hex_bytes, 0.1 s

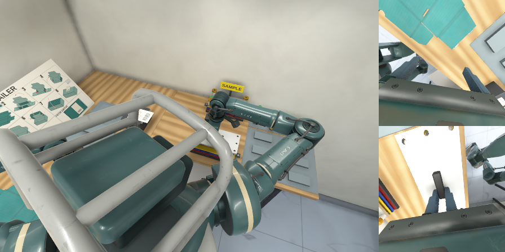R 124 693 517, 0 100 1, -33 0 -94, 16. L -375 657 303, 0 100 0, -19 0 98, 110. Base. Camera 1654, 2 77 63, 100 -2 0

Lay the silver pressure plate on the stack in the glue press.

7FE7FA817800800800EB7800800800800800800000800800800
